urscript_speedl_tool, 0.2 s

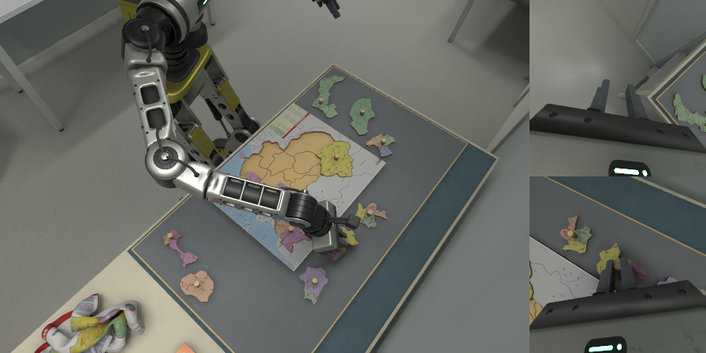R 185 865 321, 56 83 0, 0 0 -100, 12. L 235 793 1107, 57 82 -3, -6 0 -100, 30. Base. Camera 917, -1 86 50, 100 1 0

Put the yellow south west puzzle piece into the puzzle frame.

speedl(in_tool([0.096, -0.127, -0.047, 0.17, -0.04, -0.25]), a=5) # right
rq_move(255) # right
speedl(in_tool([0.000, 0.000, 0.000, 0.00, 0.00, 0.00]), a=5) # left
rq_move(186) # left
set_base([0.000, 0.000, 0.00])
